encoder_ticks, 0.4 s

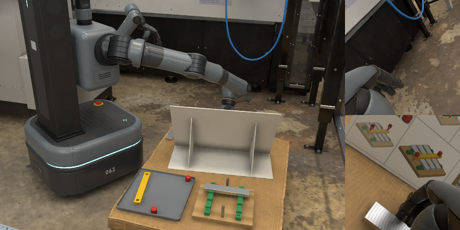R joints 64 49 -94 43 -91 93 -25, 531 -403 165, 0 -1 -100, -84 -54 1, 26, tips 17 25 123, 25 68 124, 6 68 124, -13 40 64. L joints 28 22 -7 124 18 -111 25, 553 221 457, 0 0 -100, -100 0 0, 96, tips 17 13 122, 29 -106 123, 6 -107 125, -18 -107 121. Torso joints 57. Base. Camera -660 -1403 1000, 58 69 -43, 77 -64 1
2778,2606,981,2534,1016,3108,1759,26,17,25,123,25,68,124,6,68,124,-13,40,64,2370,2297,1971,3457,2255,790,2332,96,17,13,122,29,-106,123,6,-107,125,-18,-107,121,57,0,0,2048

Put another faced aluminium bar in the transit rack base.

2806,2657,985,2588,1019,3140,1758,11,20,59,110,24,52,120,6,51,117,-13,40,60,2371,2297,1971,3457,2255,789,2332,96,17,13,122,29,-106,123,6,-107,125,-18,-107,121,57,0,0,2048
